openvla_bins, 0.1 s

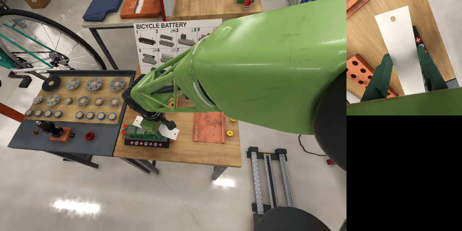R -47 59 673, 17 49 86, -38 83 -40, 46. Camera 727, -12 -47 -88

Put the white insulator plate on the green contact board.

115 127 131 126 123 113 88
